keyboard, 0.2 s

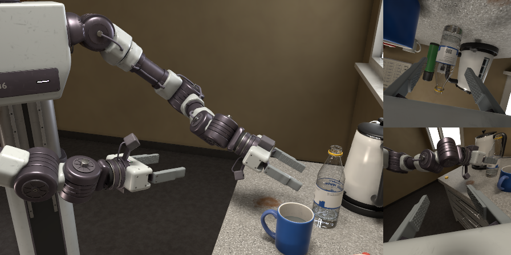R -59 393 749, 71 21 67, 68 0 -73, 88. L 269 433 768, 85 41 -33, 36 0 93, 88. Camera 554, 0 37 93, 100 0 0

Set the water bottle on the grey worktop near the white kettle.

L> a17 r17 w6
